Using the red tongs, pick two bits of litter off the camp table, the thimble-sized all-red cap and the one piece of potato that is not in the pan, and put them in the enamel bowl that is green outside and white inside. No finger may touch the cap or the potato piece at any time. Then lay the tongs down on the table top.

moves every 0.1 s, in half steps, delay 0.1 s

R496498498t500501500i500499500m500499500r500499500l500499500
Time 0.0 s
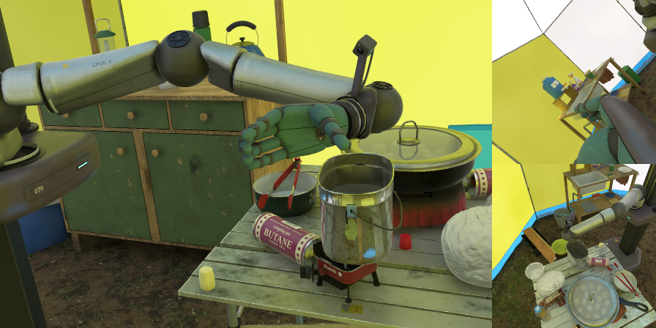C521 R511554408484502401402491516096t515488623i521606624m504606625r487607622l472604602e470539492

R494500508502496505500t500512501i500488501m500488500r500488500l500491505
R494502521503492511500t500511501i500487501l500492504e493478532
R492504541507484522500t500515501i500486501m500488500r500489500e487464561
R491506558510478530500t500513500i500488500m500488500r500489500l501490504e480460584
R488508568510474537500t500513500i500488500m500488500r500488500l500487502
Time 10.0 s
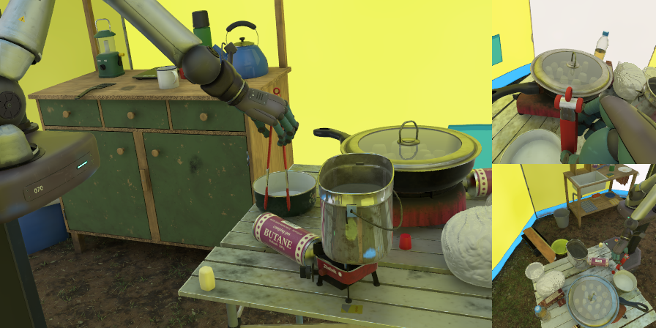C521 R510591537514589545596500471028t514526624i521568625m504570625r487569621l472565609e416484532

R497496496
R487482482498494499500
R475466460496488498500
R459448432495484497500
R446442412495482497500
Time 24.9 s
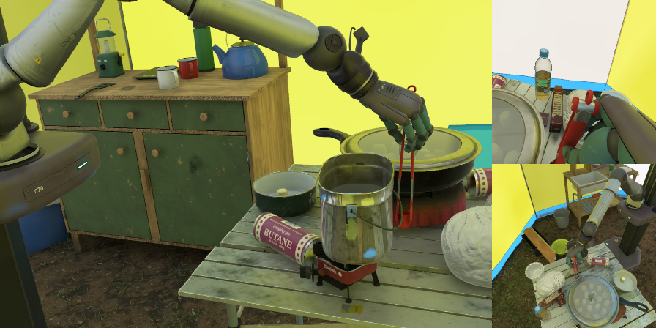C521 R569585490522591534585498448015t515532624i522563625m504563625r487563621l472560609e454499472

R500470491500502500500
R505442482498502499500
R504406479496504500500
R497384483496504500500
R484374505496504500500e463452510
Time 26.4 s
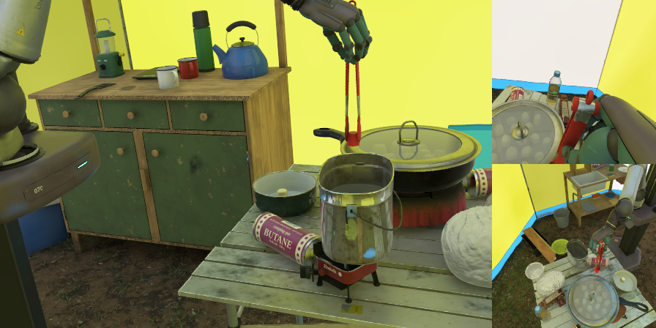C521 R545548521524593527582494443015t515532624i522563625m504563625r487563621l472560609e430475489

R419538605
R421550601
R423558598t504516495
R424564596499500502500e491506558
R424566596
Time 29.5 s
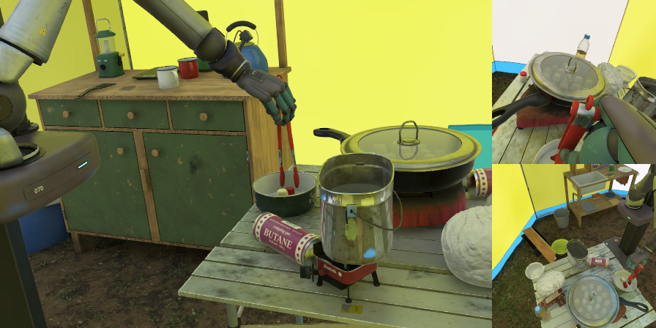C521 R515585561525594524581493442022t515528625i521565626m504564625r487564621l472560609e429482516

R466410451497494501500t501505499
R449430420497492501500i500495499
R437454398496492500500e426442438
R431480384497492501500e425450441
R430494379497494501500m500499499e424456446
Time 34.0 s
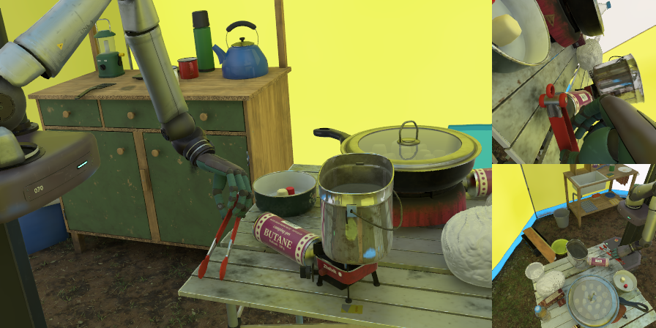C521 R483630517499585447595483472023t515527625i521566626m504564625r487564621l472560609e440504532

R503546517487496504500
R502542514487496503500
R502534510490498502500
R502520505495498502500
R499508502
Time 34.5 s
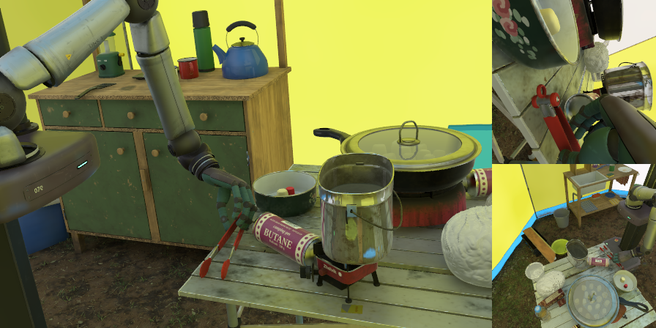C521 R484638519498579439595483475023t515527625i521566626m504564625r487564621l472560609e443515537

hold
hold
R498498499500500500500t500503499i500497499
Rt500501500i500501500
Rt500498500i500502500m500502500r500502500l500502500
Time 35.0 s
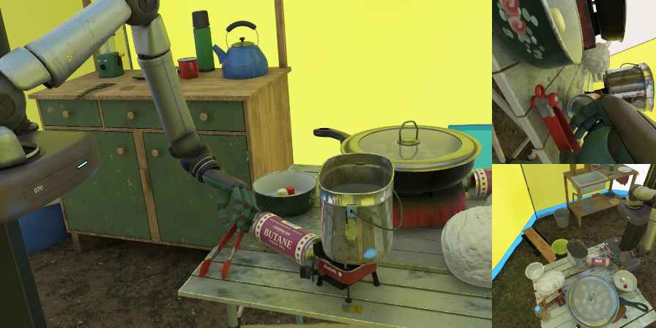C521 R484638519498579439596483476025t516526625i521566626m504565625r487564621l472560609e443515537

Rt500497500i500504500m500504500r500505500l500505500
Rt500492499i500509499m500510499r500511500l499514501
Rt500491498i500512498m500514499r500512500l500517500
Rt500493499i500508499m500509500l500513500
Rt500498500i500503500m500503501l501507500
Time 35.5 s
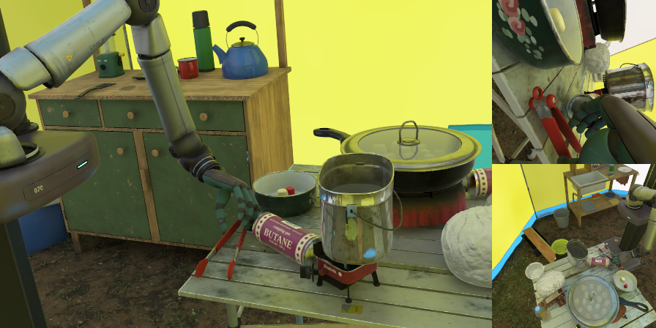C521 R484638519498579439596483476049t515515624i521579625m504579625r487576622l472577609e443515537

Ri500498500l501503500
Rt500502500m500499500
R498486499t500497500i500503500m500504500r500505500l500505500
R498462499
R495436497503500499500t500489500i500511500m500511500r500511500l500511499
R491418495508502502500t500488500i500511500m500511500r500511500l500510498
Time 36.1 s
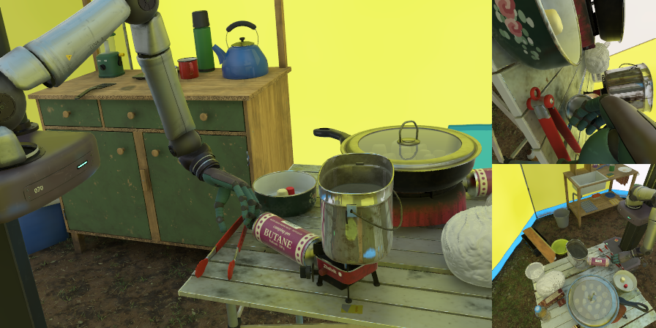C521 R484635519498579439596483476053t515513625i521581625m504581626r487582622l472584609e442510536

R481406493516502504500r500509500e464400448
R474398489526502506500e453382429
R464392486532502507500
R459392484536502509500
R462404483534502508500
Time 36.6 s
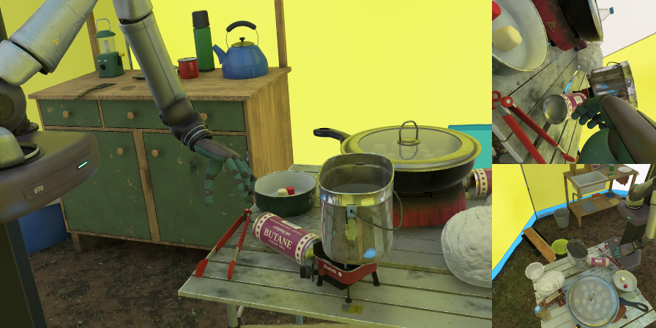C521 R479616518495587452596491473074t515502625i521591625m504591626r487592622l472593607e433487521

R469420486529502508500
R478444491521502506500
R487468495
hold
hold
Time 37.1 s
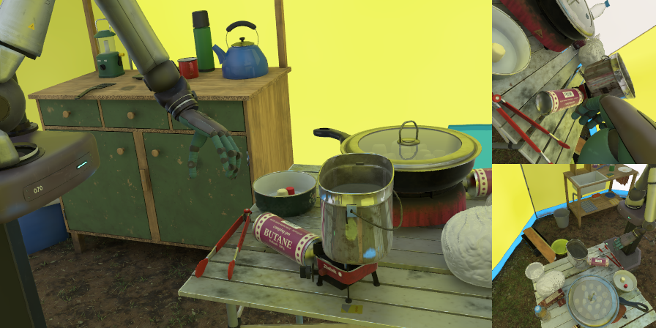C521 R474603517490594467596500471075t515502625i521591625m504591626r487592622l472593607e424476508

hold
hold
hold
hold
hold
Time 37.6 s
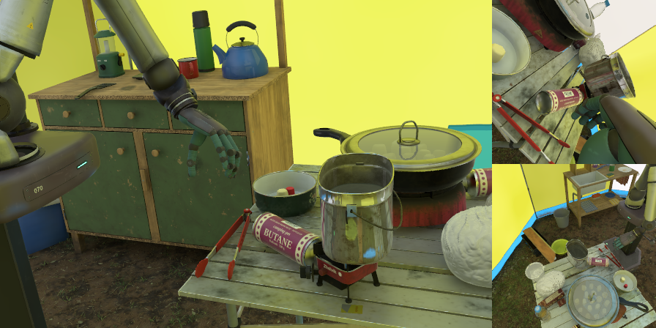C521 R474603517490594467596500471075t515502625i521591625m504591626r487592622l472593607e424475508

hold
hold
hold
hold
hold
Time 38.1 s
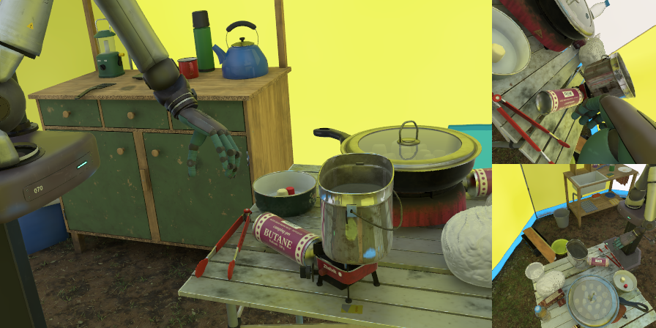C521 R474603517490594467596500471075t515502625i521591625m504591626r487592622l472593607e424475508

done
